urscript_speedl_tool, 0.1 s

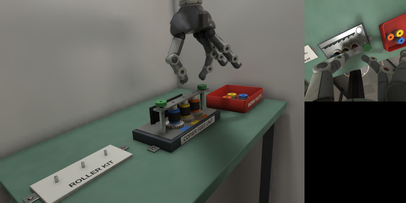R 104 124 631, 0 100 0, 93 0 36, 36, tips 0 -31 176, 30 124 157, 0 29 178, -30 124 157. Camera 276, -3 30 96, 100 9 0

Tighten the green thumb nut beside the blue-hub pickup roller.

speedl(in_tool([-0.010, -0.063, 0.003, -0.01, 0.01, -1.92]), a=5)
rq_move(194)
set_thumb([0.000, 0.000, 0.000])
set_index([0.000, 0.000, 0.000])
set_middle([0.000, 0.000, 0.000])
set_ring([0.000, 0.000, 0.000])
